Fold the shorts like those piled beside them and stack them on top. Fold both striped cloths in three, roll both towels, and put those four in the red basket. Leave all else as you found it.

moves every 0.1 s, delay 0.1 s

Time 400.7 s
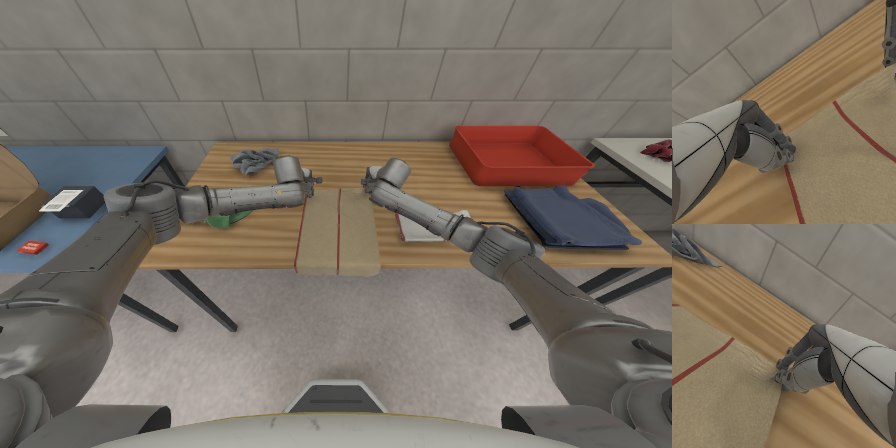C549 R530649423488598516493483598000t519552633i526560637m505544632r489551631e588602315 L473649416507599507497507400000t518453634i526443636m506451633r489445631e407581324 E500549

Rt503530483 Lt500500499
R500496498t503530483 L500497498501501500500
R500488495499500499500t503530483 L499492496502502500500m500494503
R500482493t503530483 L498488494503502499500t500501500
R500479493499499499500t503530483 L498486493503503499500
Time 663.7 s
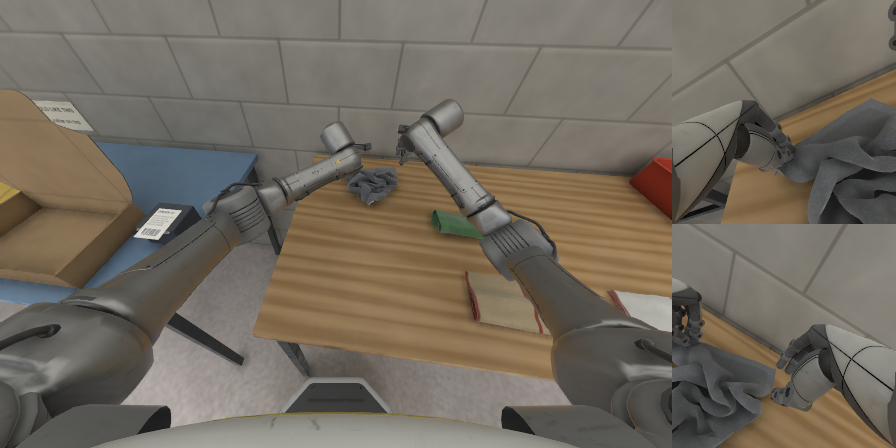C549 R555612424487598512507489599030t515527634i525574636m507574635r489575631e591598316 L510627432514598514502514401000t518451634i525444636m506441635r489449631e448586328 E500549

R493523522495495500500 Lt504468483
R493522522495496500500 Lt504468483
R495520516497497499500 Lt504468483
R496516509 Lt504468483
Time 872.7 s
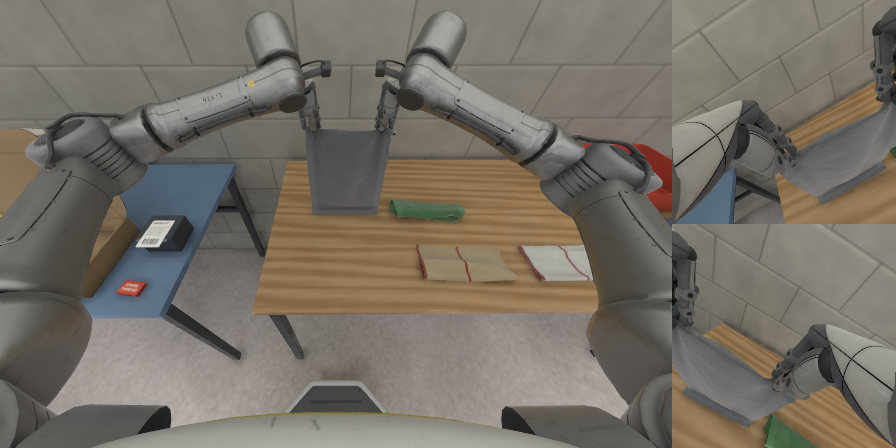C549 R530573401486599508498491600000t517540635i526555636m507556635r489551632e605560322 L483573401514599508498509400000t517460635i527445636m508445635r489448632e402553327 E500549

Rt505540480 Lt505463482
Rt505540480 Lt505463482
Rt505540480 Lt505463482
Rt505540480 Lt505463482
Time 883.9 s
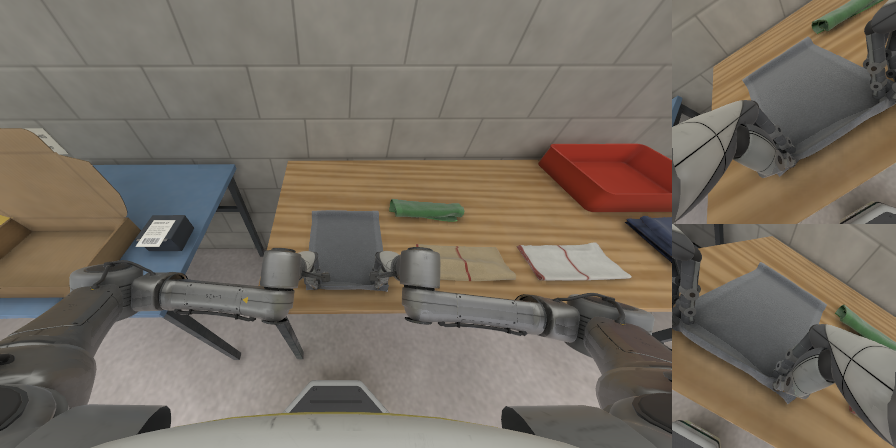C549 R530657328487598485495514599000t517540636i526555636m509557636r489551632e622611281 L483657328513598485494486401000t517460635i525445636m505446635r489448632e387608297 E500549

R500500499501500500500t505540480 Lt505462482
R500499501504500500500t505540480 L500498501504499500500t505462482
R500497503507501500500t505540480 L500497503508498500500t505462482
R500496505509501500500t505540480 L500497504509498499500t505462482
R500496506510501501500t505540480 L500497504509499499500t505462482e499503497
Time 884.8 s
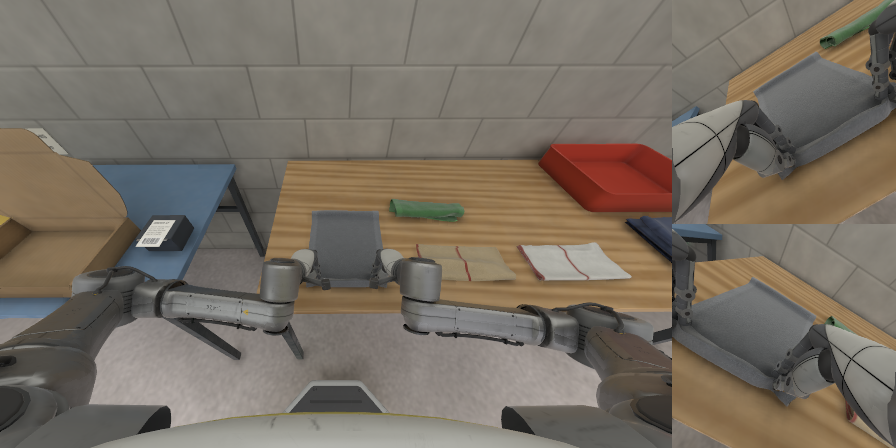C549 R530656332486599501497499600000t517541635i526555636m509557636r489551632e621614278 L483656332514599501496502400000t517460635i526444636m505446635r489448632e387610295 E500549

R500501504504500500500t505540480 L500500504503500500500t505462482
R500501504503501500500t505540480 L500501504503500499500t505463482
Rt505540480 Lt505463482
R500500501501500500500t505540480 L499500500501500500500t505463482
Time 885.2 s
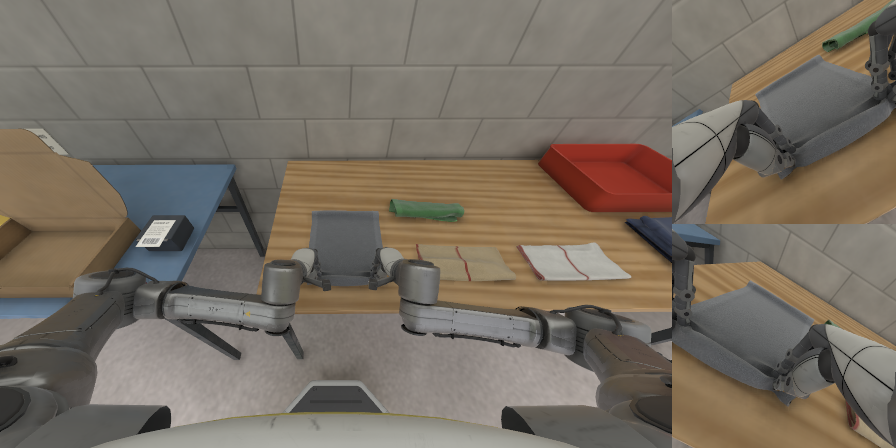C549 R530657335486599506498494600000t517541635i526555636m509557636r489551632e621615277 L483657334514599505497506400000t517460635i526444636m505446635r489448632e387611294 E500549

Rt505540480 Lt505463482
Rt505540480 Lt505463482
Rt505540480 Lt505463482
Rt505540480 Lt505463482
Rt505540480 L500500500t505463482
Rt505540480 Lt505463482
Rt505540480 Lt505463482
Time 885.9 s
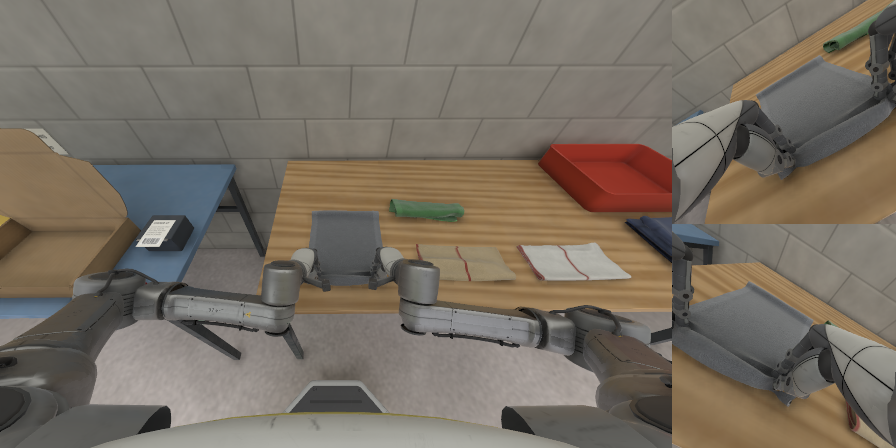C549 R530657335486599506498493600000t517541635i526555636m509557636r489551632e621615277 L483657334514599506497507400000t517460635i526444636m505446635r489448632e387611294 E500549

Rt505540480 Lt505463482
Rt505540480 Lt505463482
Rt505540480 Lt505463482
Rt505537482i494480490m497489494r500501500 L500500500t504465484i494521490m500508495r500499500
R499499501t502520491i498496498m497498497r500509500 L500500501t502481492i498508496m501499498r500492500
R499499502t499498497i499509499m499509499r500516500e500497505 L500499502t499502498i499492499m501488500r500484500
R500499503t498488499i500515500m499512499r500518500 L500499502t498511500i499486500m501488500r500482500
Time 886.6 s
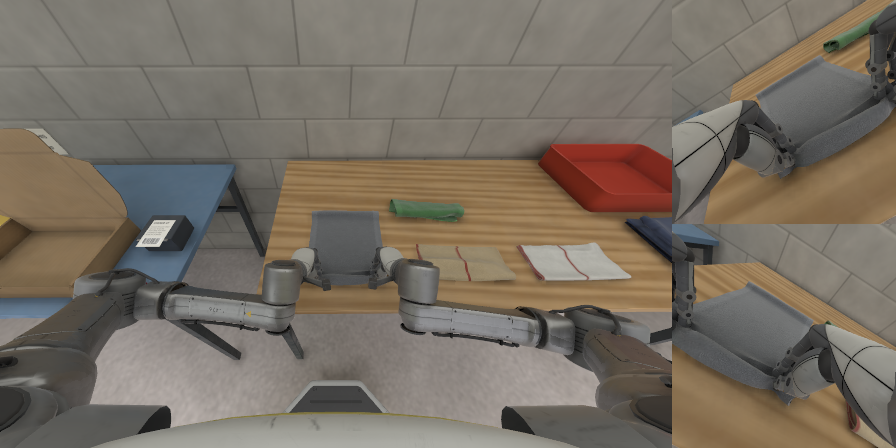C549 R530657335486599506498493600000t517541635i526557636m508559636r489556631e621615277 L483657335514599506497507400000t517459634i527443636m506443635r489444632e387611294 E500549

R500499502t498486500i499518500m499514500 L500500502t498513500i499482500m501485500r500488500
R500499502i499510499m499508500r500507500 L500500501i499489500m500491501r500494500
R500499502t499497500i499502499 L499499501t499504500i499497499m500496500
R500499502m500499500r500501500 L499499502t500500501
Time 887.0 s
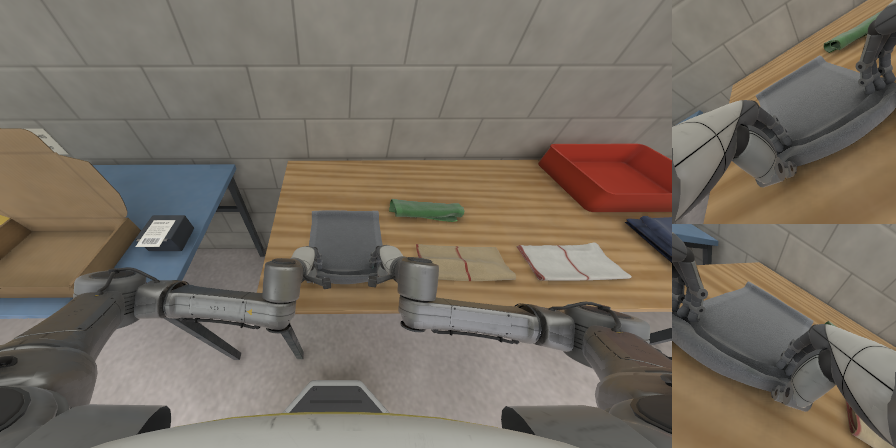C549 R530657337486599506498493600028t515529634i525574635m507572635r489572631e621615278 L483657336514599506497507400028t515471634i525427636m507428635r489429632e387611295 E500549

R500498501 L500498502501499500500t500499500i500501500
R499495501502500500500t500501500i500501500m500501500r500499500 L500495501502499500500t500499500
R500493501t500505499i500499500m499500500r500496500 L500493501
R500492500503501500500t501510498i500496499m500499499 L500492501502500500500
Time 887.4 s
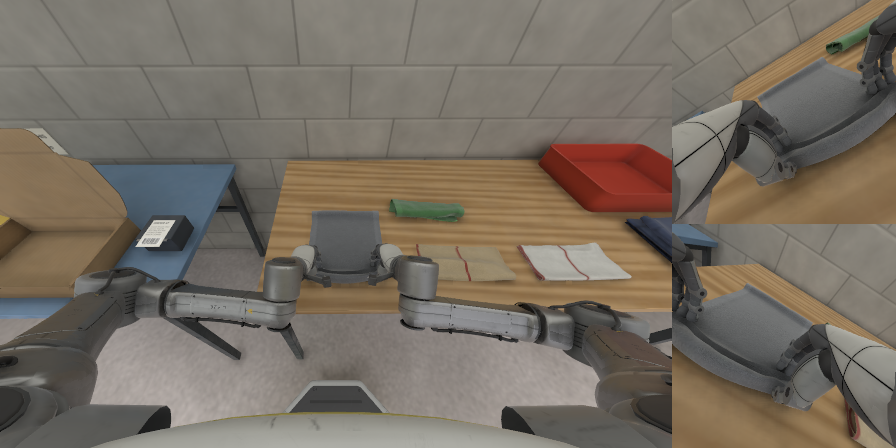C549 R530656338486599508498492600027t515530634i525573635m507572635r489572631e621614279 L483656337514599508498508400026t515470634i525428635m506428635r489428632e387611295 E500549

R500491498t501511498i500494499m500497500 L500491498503500500500
R499491493502501500500t499496501i500500501m500500501r500503500 L500490493503500500500
R500490490503500500500i500503501m500501501 L499490489503500500500
R500490488503500500500 L500491488503499499500e499501499
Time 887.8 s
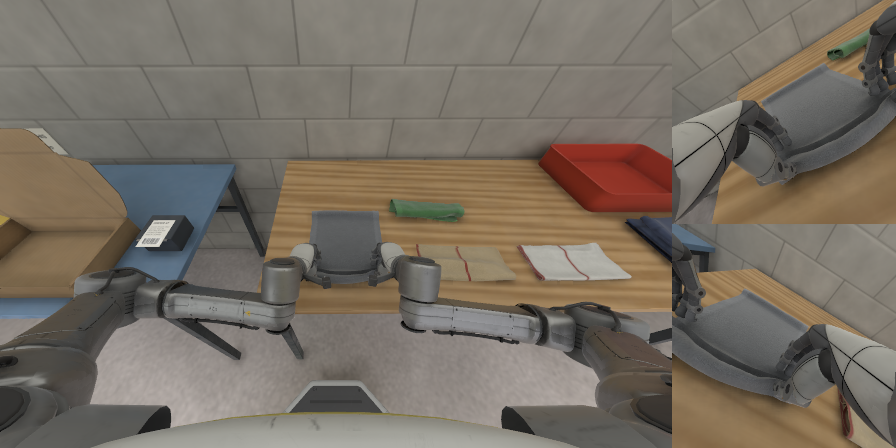C549 R530652336486598511499489599019t516535633i525570635m506571635r489570631e621615278 L483653336514598511498512401026t515470634i525428635m506428635r489428632e387611295 E500549

R500492490502500500500 L500492489
R500496494 L500495494501500500500
hold
hold
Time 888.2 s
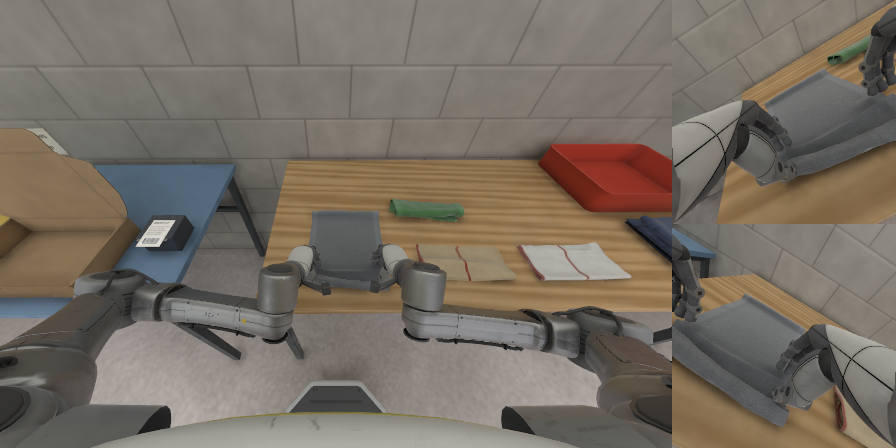C549 R530650334486598514499486599026t515530634i525572635m506572635r489572632e622615276 L483650333515598514498514401026t515470634i525428635m506428635r489428632e387611294 E500549

R499499499
hold
hold
hold
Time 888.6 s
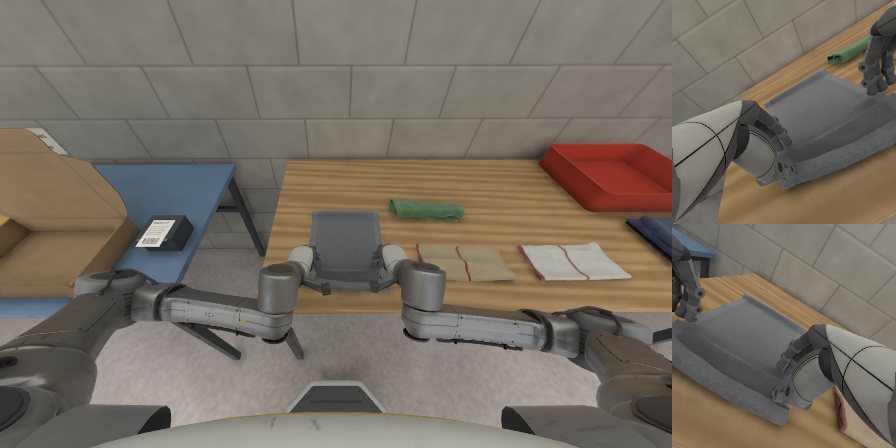C549 R530650334486598513499486599026t515530634i525572635m506572635r489572632e621615276 L483650333515598514498514401026t515470634i525428635m506428635r489428632e387611294 E500549

hold
hold
hold
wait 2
R501495516498500500500e500490514 L502496517498500500500
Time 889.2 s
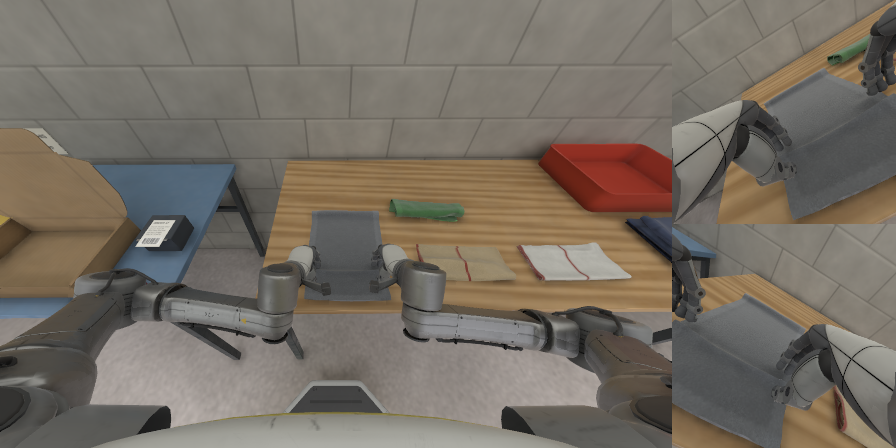C549 R530650334486598513499486599026t515530634i525572635m506572635r489572632e621615276 L483650333515598514498514401026t515470634i525428635m506428635r489428632e387611294 E500549

R502491533496500500500e499482526 L504491535496500500500
R502489543496499500500e498478531 L503488546495501500500
R501490542496499500500e496480529 L501489545495501500500
R500492542495499500500 L500492544495501500500
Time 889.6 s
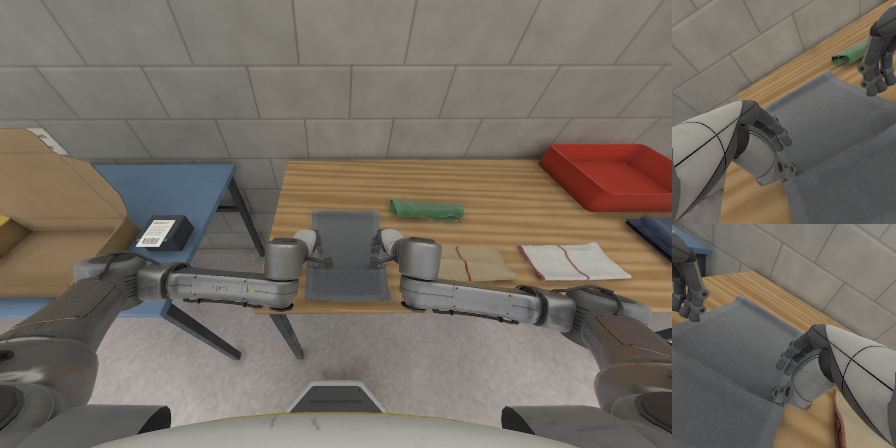C549 R530647346486599508498491600026t515530634i525572635m506572635r489572632e621610284 L484647346514599508497508400026t515470634i525428635m506428635r489428632e389605300 E500549

R499496543495499500500 L499496544495501500500
R500500545495499500500 L499500545495501500500
R500501546495500500500 L500501546495500500500e512484518
R500501546494500500500 L500501546495500500500e515484519
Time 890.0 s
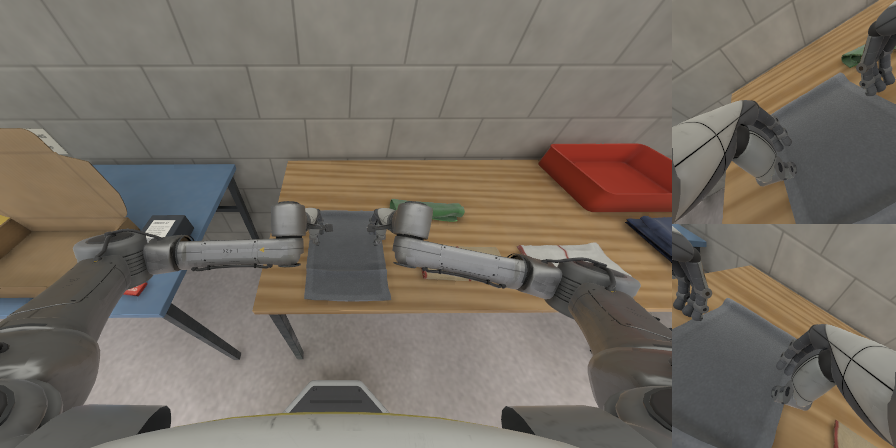C549 R530646365486599500496500600026t515530634i525572635m506572635r489572632e617603295 L484647365514599499496500400026t515470634i525428635m506428635r489428632e391598308 E500549

R500500546495499500500 L500501546495501500500e517484519
R501500545495499499500 L499501545495501500500e519485519
R500501544495499499500 L499500544496501500500
R500503540496500500500 L500503540497500500500
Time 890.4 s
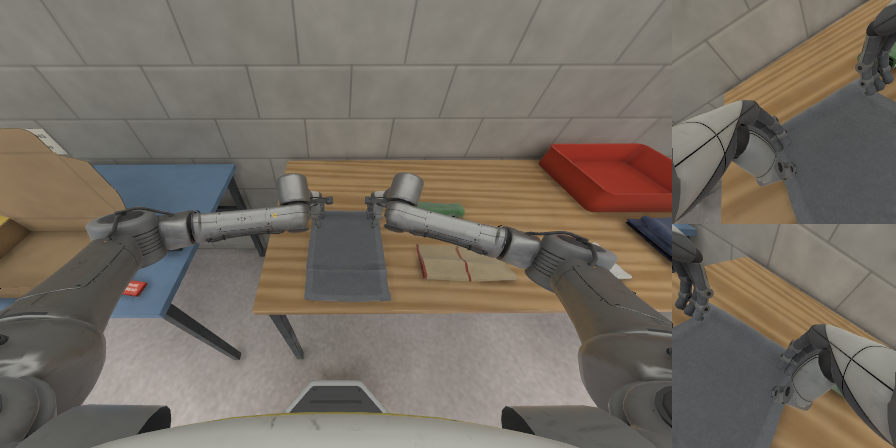C549 R530647383487599490495509599026t515530634i525572635m506572635r489572632e610597306 L484647383514599490495491401026t515470634i525428635m506428635r489428632e398591316 E500549

R500505535498500500500 L500505536498500500500
R501507532499500500500e478493517 L500507532498500501500
R500506530499500500500 L500506529
R500504518 L499504518500500500500
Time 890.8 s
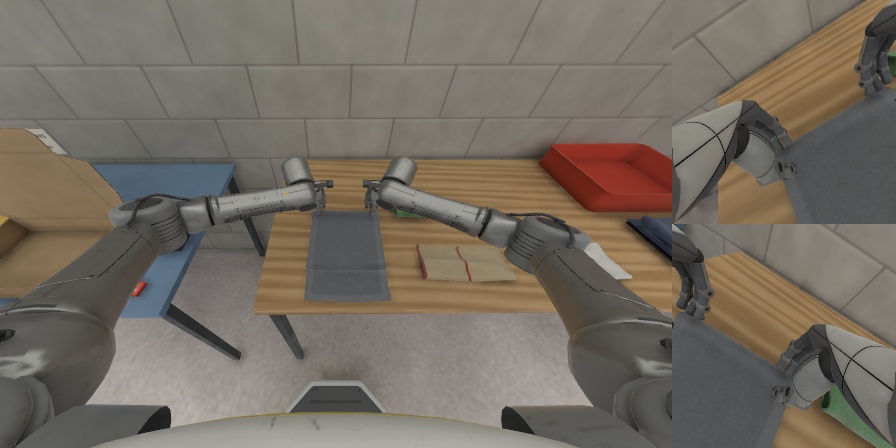C549 R530650398486598486495514599026t515530634i525572635m506572635r489572632e601593314 L484650398514598486495486401026t515470634i525428635m506428635r489428632e407588321 E500549

R500502506501500499500 L499502506
hold
hold
hold
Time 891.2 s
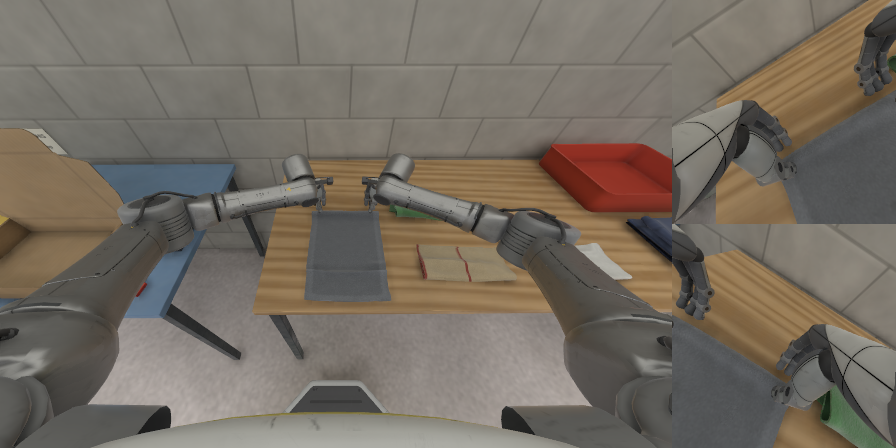C549 R530650401487598486495514599026t515530634i525572635m506572635r489572632e598592316 L484651402514598486494486401026t515470634i525428635m506428635r489428632e410587323 E500549

hold
hold
R500500499 L500500499
R500499499
hold
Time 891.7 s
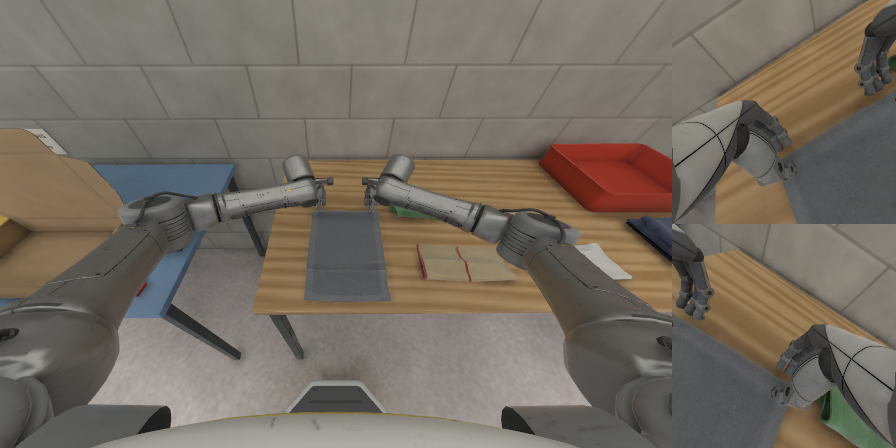C549 R530651402487598486495513599026t515530634i525572635m506572635r489572632e598593316 L484651402514598486495487401026t515470634i525428635m506428635r489428632e410587322 E500549

hold
R500503502504500500500t500499500i500501500m500501500r500501500 L499503501504499500500t500501500i500499500m500499501r500498500
R500507504508501500500 L499507504508499500500
R500511502507501500500 L500510502507499500500m500499500
R500511500 L500510500
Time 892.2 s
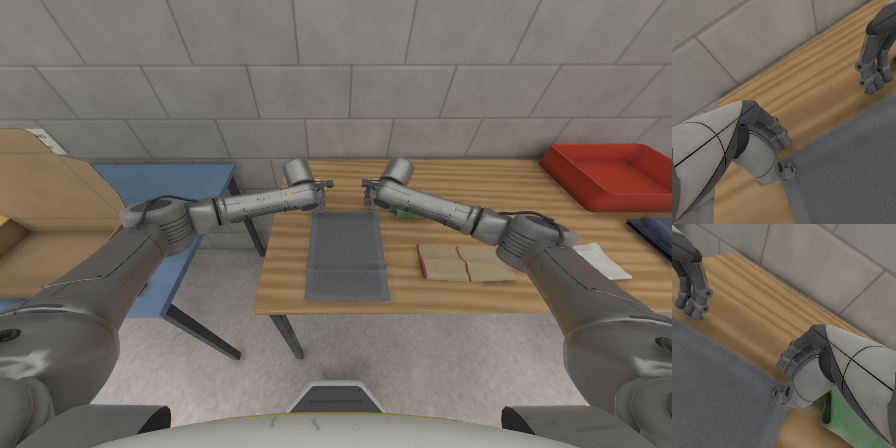C549 R530652403487599491496508600027t515529634i525573635m506572635r489573632e598595315 L484653403514599491495492400027t515471634i525428635m506427636r489427632e410590321 E500549

R500511499 L500511499
R500510499 L499510500
R499508499 L500508499
R499505499 L500505498
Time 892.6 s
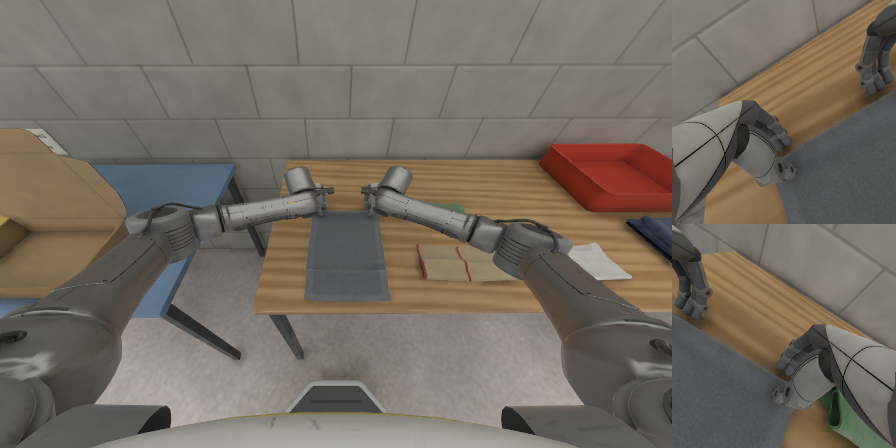C549 R530657403487599494496506600027t515529634i525573635m506573635r489573632e597598313 L484657403514599494496494400028t515471634i525427635m506427635r489426632e411593320 E500549

R500503498 L500503498
R500502498 L499503499
R500501499
hold
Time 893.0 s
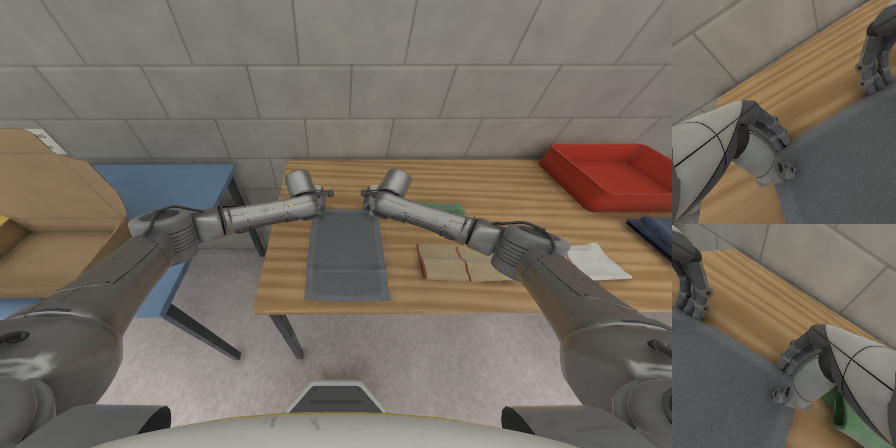C549 R530659403487599494496505600027t515529634i525573635m506573635r489573632e597599313 L484659403514599494496494400028t515471634i525427635m506427635r489426632e411594320 E500549

Lm500500501
hold
Rt500501500i500498500m500499500r500498500 Lt500498500i500501500r500503500
R500501498499500500500t501505500i500495500m500496500r500494500 L500501498499501500500t501495500i500505500m500504500r500506500
R500501498498500500500 L500501498498501500500m500505500e503495504
R500501498496500500500i500495500m500496501r500494500 L500501498496500500500t501495500i500505500r500506500
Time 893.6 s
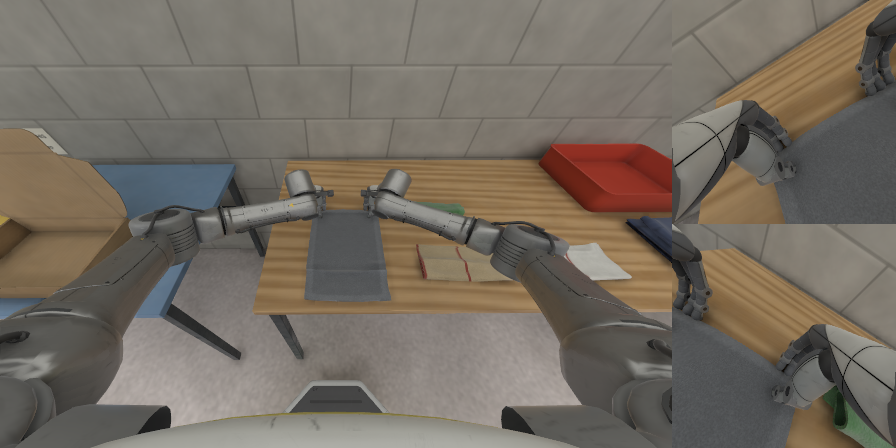C549 R530659404487599494496506600022t515532634i525570636m506570635r489570632e596599313 L484659403514599493495494400023t515469634i525430635m506430635r489430632e411594320 E500549

R500501498495499500500t501504500i500495500m500497501r500494500 L500501498495500500500t501496500i500505500m500504501r500506500
R499501498495499500500i500495500m500497501r500494500 L500501497495501500500t501496500i500505500m500504501r500506500
R500501497495500500500t501503501i500494500m500496501r500494500 L500502497495501500500t501496500i500505500m500504501r500506499
R500501497495500500500t501503500i500494500m500496501r500494500 L500502497495501500500t501496500i500505500m500504500r500506499
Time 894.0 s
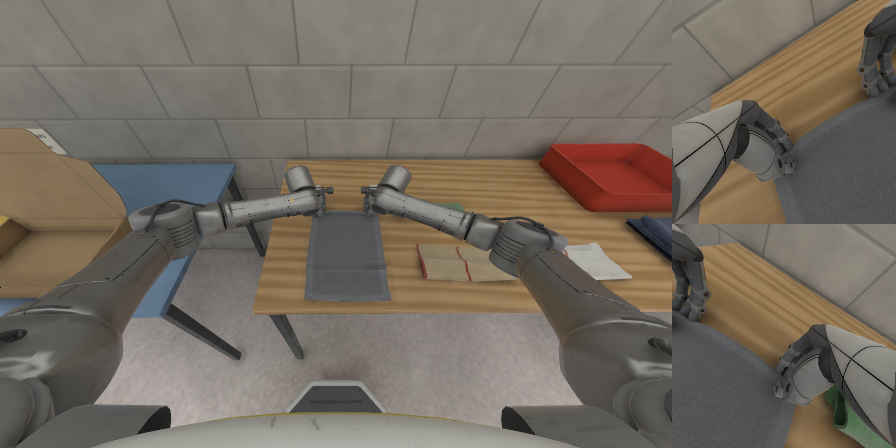C549 R530659403487598488495512599011t516536634i525564636m506564635r489562632e595597315 L484659403514598488494488401012t516464634i525436635m506436635r489438632e412592322 E500549

R500501498495499500500t501504500i500494500m500496501r500494500 L500502497495501501500t501496500i500505500m500504500r500506500
R500501498495499500500t501505500i500494500m500496501r500494500 L499502497495501501500t501495500i500505500m500504501
R500501498495499500500t501505500i500494500m500496501r500494500 L499501498495500500500t501495500i500505500m500504501r500505500
Rt501506500i500493499m500495500 Lt501494500i500505500m500504501r500505500
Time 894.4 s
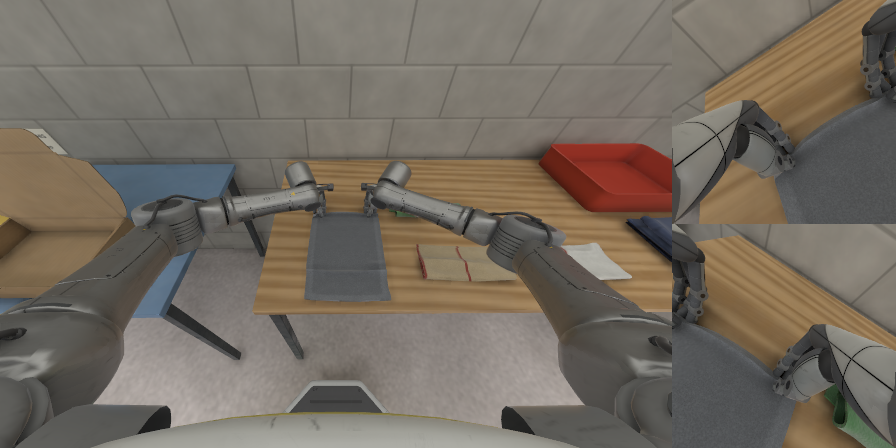C549 R530659403487597481494518598003t516539635i525557636m506558635r489555632e594595317 L484659402513597481493482402003t517461635i525442636m506441635r489444632e414590323 E500549

Rm500494499 L500502498t500497499i500506499m500505500
R499502497i499497499m500498499 Li500506499m500506500
Rt502520493i497491496m500494497 Lt501493498i499503499m500502499
Rt504533486i496485493m499490495 Lt503479494i497508497m500504497
